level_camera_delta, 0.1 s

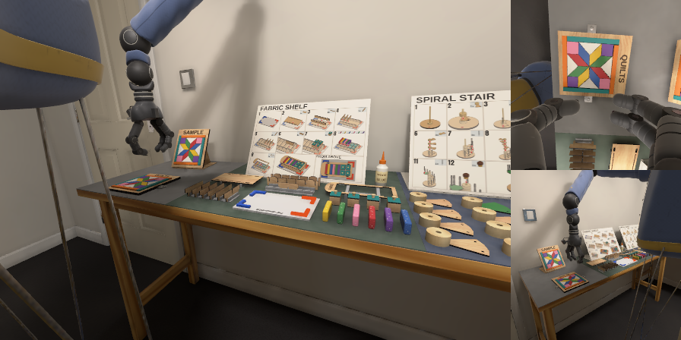R -372 133 803, -1 100 1, 43 0 90, 47, tips 0 -36 159, 15 35 161, -15 34 160. Camera 254, -1 26 97, 100 5 0

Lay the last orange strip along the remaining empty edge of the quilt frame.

R502498498500499499500t500500500i500500500m500499500
